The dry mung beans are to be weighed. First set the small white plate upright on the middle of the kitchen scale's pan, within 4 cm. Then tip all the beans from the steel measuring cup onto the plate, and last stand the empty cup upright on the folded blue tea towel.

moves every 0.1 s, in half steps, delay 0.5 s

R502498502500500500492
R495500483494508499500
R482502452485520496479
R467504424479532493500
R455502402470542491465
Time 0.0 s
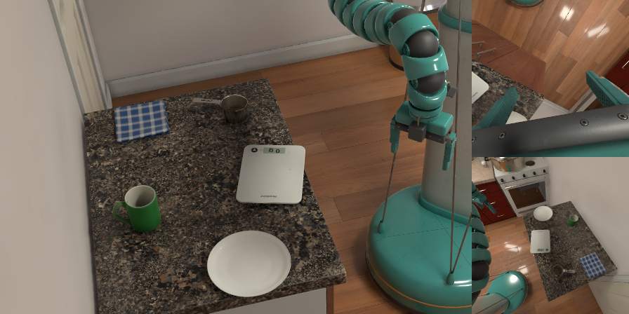C542 R574786555500600500584500445110e559729606

R446508395466548491500
R439512399466552491487
R432516408468554491500
R428522419470554491486
R422530434470556491500
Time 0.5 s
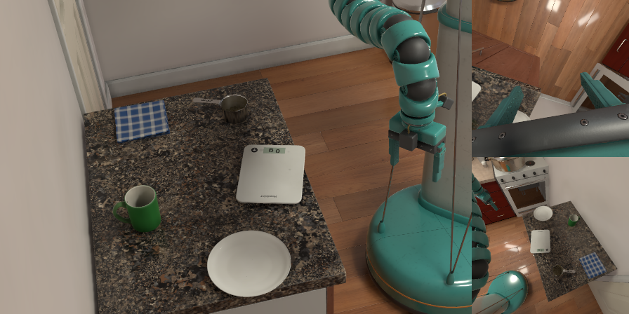C542 R569787543503599489573490432082e556729604

R418536449470556493486
R416542467473558494500
R416550484475558494489
R415558500475558496500
R414562518475558498497
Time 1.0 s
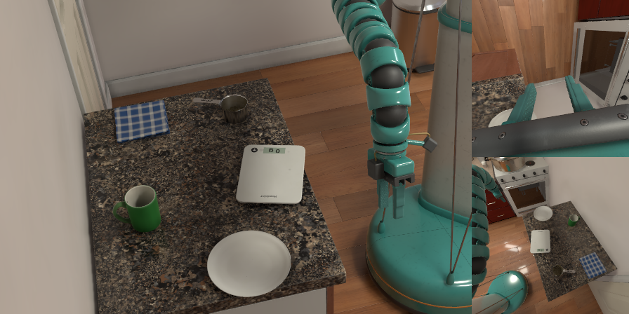C542 R551792519499592462533464413048e551731599

R433550525482546499500
R465532522490528500500
R486512514494514503500
R492510512496510503500
R488510512496510501500
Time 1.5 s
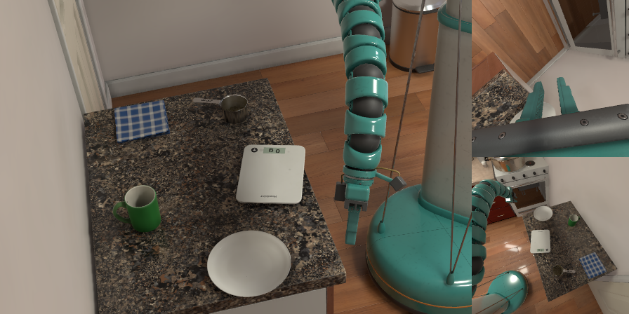C542 R529806513480583447485444418020e548734599

R492510512496508501500
R492510512498508500500
R490510512498508500500
R490510512498508500500
R490508512496510501500
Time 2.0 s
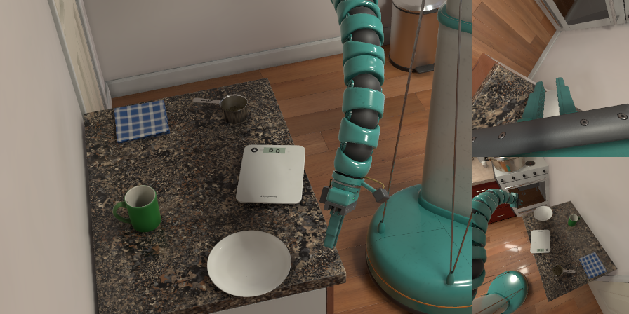C542 R520812517469578446469438428020e548739602

R493506509496508501500
R499506506496506503500
R493508509498508502500
R488508514496510501500
R485510521496512501500
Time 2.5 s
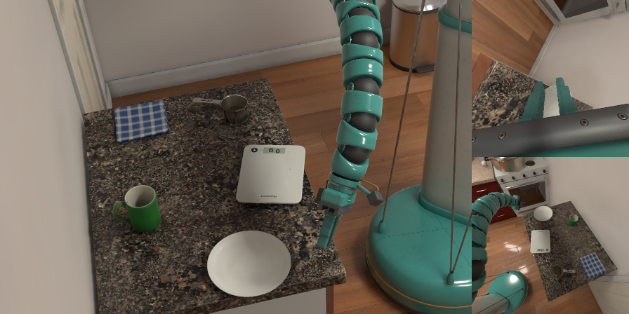C542 R517816520465577447464436432020e548741604

R486512525496512503500
R488514524496512503500e464650542
R486514525496512503500
R483518529494516501500e505506495
R485516529494514501500e503510495
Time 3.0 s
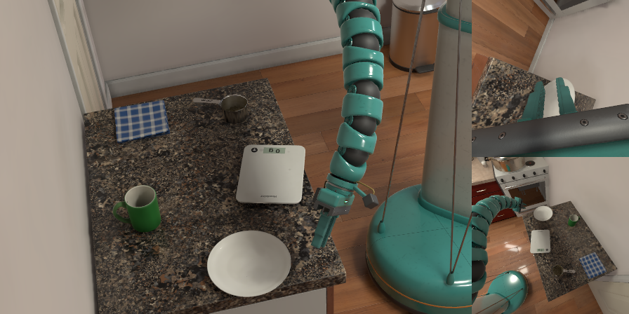C542 R514818523460575447459434437020e548743605

R488514524494512503500e503514495
R484516535493516505500e509516494
R473528557491524508500e498518498
R466534575487530508500e485520505
R472532574480528511500e481512505
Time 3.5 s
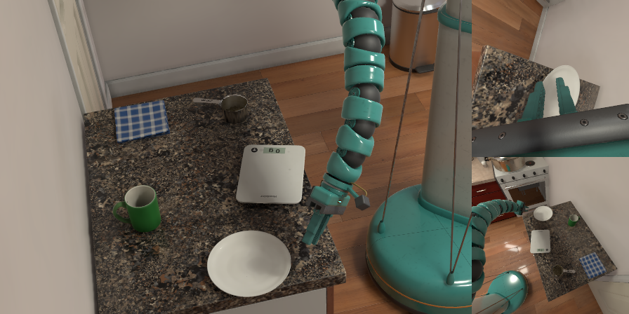C542 R510823529453573450453432444020e549744606

R476530575476528516500e481508505
R483526566e485510505
R489522557473520521500e486508502
Re486508502
R487522557e487508504
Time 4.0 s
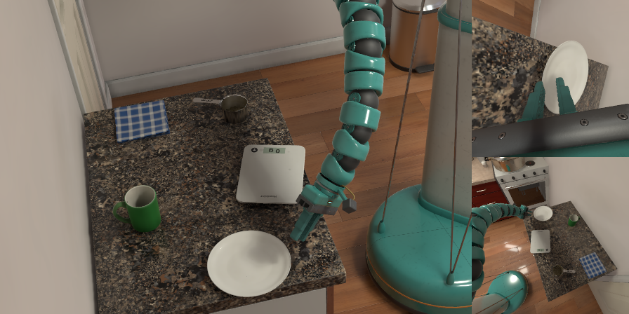C542 R503828538446573459445432451020e550746606

Re487508504
Re487508504
Re487508504
R502498502500500500500
hold
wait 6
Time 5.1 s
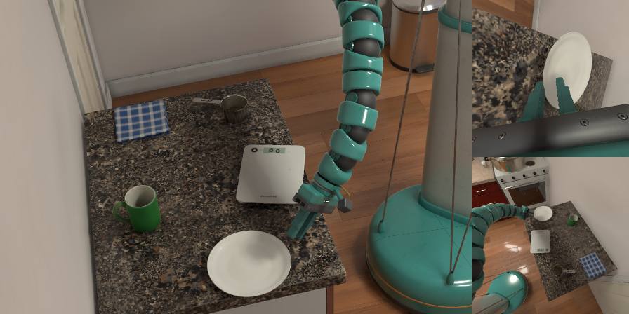C542 R502829540445575462443434452020e549746606

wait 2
R506500499504506501500
R510504498511514502500
R512506496514518502500e492538479
R508504497514520502500e491550483
R506504501512520502500e502550477
R507504503511516502500
R505502503506508501500
Re501514496
hold
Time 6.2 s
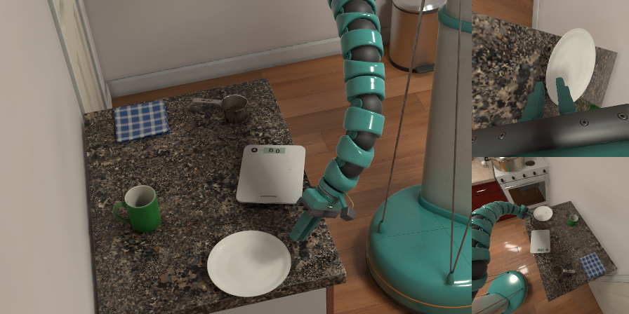C542 R503831539442577473438437453020e549750604

hold
hold
hold
R504496501
R506496501
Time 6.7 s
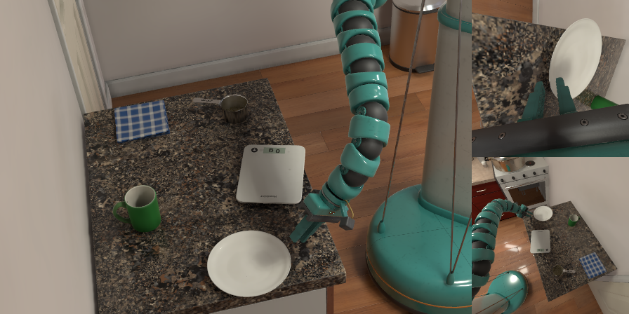C542 R503832540439578484434440455020e549757600

hold
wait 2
R504498499
Re499530506
Re500548514
R503500504
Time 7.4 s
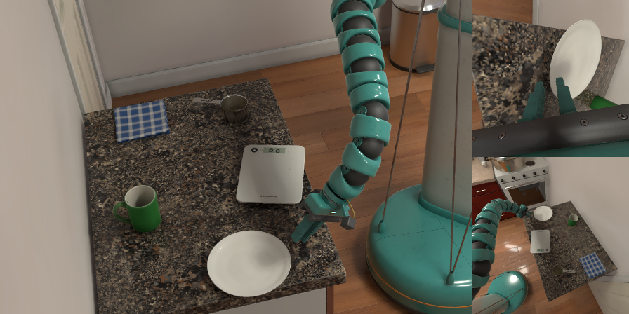C542 R504831540439578483435439455020e549757600

Re508554513
Re513574516
R501502506e518568509
Re521548503
R502500502e522540498
Re524538496
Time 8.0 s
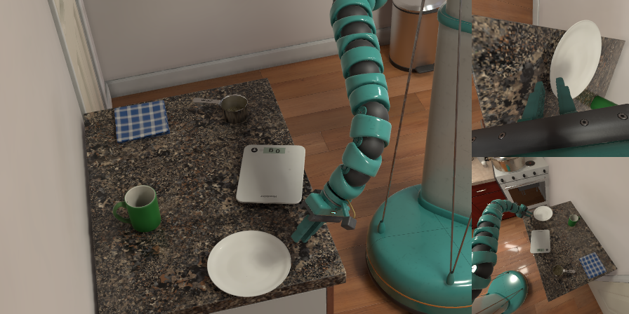C542 R504831539439578483435439455020e549760602

Re526534496
Re525532494
Re523530490
R502498502e520528489
Re517522491
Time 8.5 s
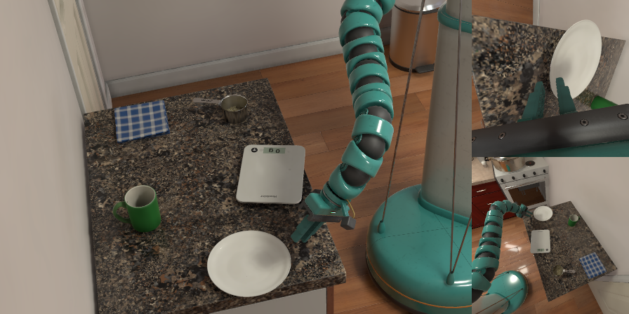C542 R504831540440578484434440455020e554775604

Re513518494
R502498502e511518490
Re511520490
hold
Re503510491
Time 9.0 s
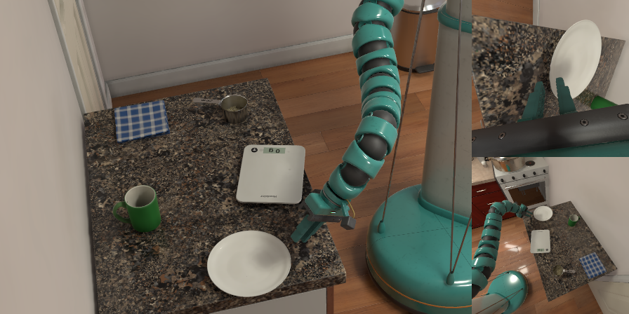C542 R504831540440578484434440455020e560783603

hold
Re501506494
hold
hold
hold
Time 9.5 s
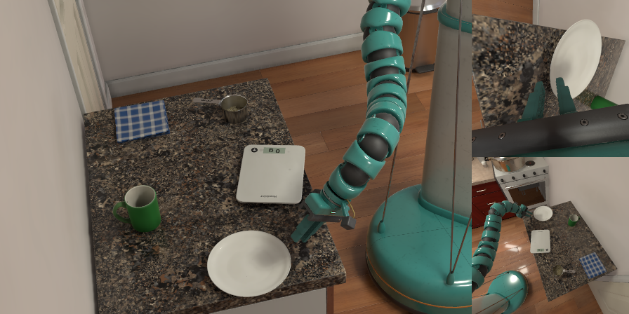C542 R504831540439578484435439455020e563788602

hold
R500504502491504506500
R499508504482508511500
R495516507472512515500
R491520506468514517500
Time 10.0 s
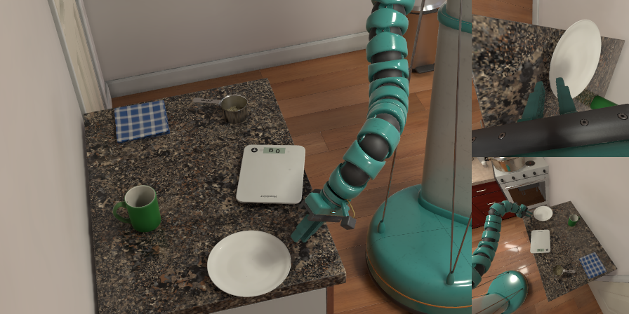C542 R504831540439578484435439455020e564789601

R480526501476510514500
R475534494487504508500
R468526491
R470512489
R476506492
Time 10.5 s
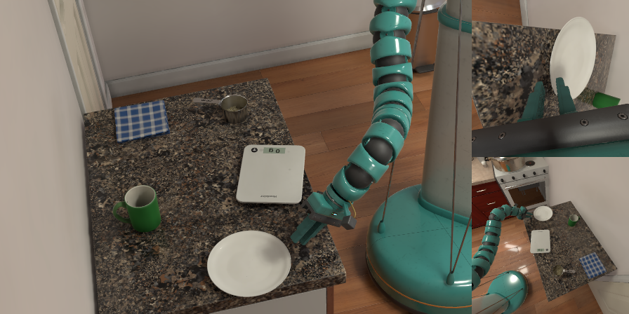C542 R503834540432570477437429469020e568796605

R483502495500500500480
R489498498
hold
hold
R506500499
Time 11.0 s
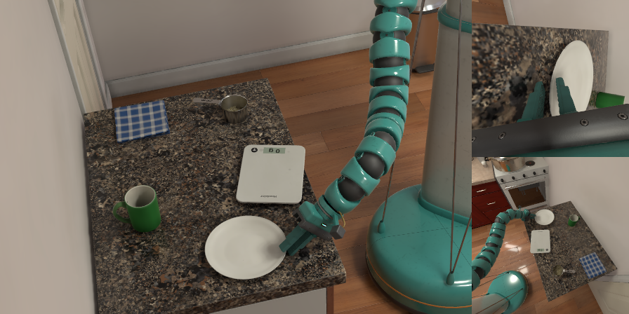C542 R496840538428564474440423477020e564802607

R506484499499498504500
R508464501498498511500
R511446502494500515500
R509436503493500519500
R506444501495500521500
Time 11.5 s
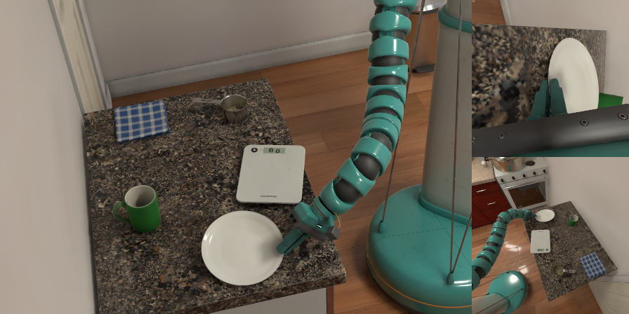C542 R493840538427563473441422478004e562801606

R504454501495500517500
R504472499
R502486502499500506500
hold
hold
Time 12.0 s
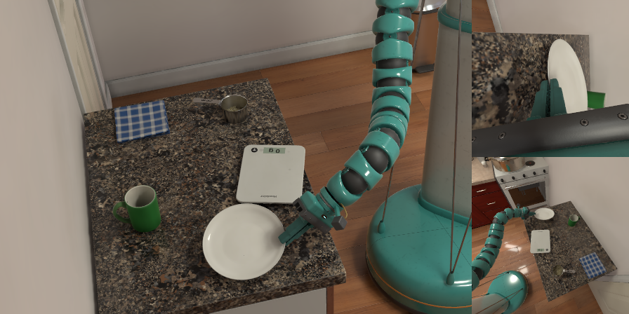C542 R495829538421554470449416481003e567803608

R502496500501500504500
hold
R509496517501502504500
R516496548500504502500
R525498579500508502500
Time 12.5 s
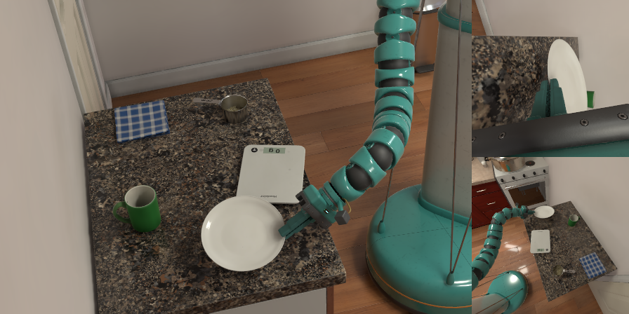C542 R495825538418549470454413483003e569803608

R532498606500510502500
R537498615499512504500
R539500623501512504500
R539500623502512502500
R537498626502514502500
